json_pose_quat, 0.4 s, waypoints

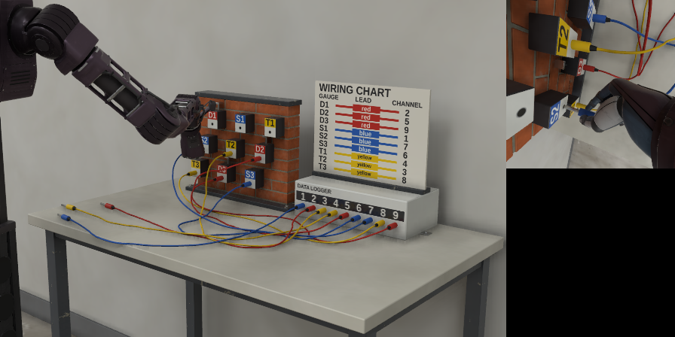R 620 -230 145, 77 52 -36, -17 -39 -91, 3, tips 14 28 104, 13 50 105, 6 38 53, -8 36 47, -19 35 43. Base. Camera -1294 -1157 561, 91 35 -22, 36 -93 0
{"arm": {"position": [0.620, -0.230, 0.145], "rotation": [0.464, -0.769, 0.302, -0.321], "gripper": 0.003, "thumb": [0.014, 0.028, 0.104], "index": [0.013, 0.050, 0.105], "middle": [0.006, 0.038, 0.053], "ring": [-0.008, 0.036, 0.047], "little": [-0.019, 0.035, 0.043]}, "base": [0.000, 0.000, 0.000]}

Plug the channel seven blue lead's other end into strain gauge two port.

{"arm": {"position": [0.626, -0.232, 0.146], "rotation": [0.463, -0.769, 0.302, -0.321], "gripper": 0.000, "thumb": [0.015, 0.035, 0.102], "index": [0.014, 0.042, 0.103], "ring": [-0.009, 0.036, 0.047], "little": [-0.018, 0.035, 0.043]}}
